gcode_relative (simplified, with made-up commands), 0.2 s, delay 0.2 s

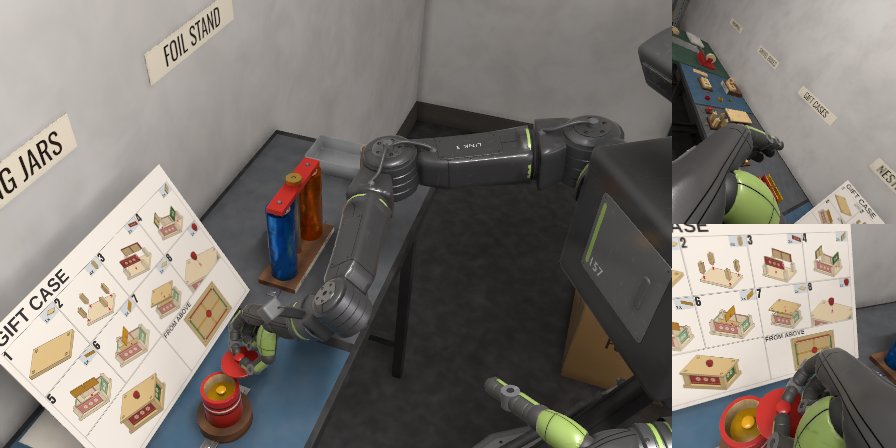R 639 -98 108, 53 19 -82, 34 -94 0, 3, tips 18 33 106, 18 59 108, 7 44 68, -10 41 61, -21 40 54. L 453 272 434, 60 -75 -26, -79 -61 -4, 96, tips 15 12 123, 21 -106 124, 4 -106 125, -13 -107 122, -28 -104 102. Base. Camera 625 552 942, -16 -74 -66, -98 22 0

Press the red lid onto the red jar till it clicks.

T1 G91 G1 X-0.5 Y0.6 Z0.3 A-0.3 B-0.1 C0.5 S0.0
T2 G91 G1 X-0.2 Y-0.3 Z0.1
